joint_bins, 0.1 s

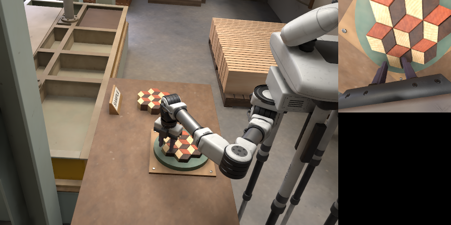R joints -67 96 86 127 84 90 58, 622 21 62, 0 1 -100, -88 48 0, 40. Torso joints 616. Base. Camera 683 1073 1020, -4 -80 -59, -100 -1 9

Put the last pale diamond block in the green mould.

128 130 124 127 124 130 128 103 128 128 128 128
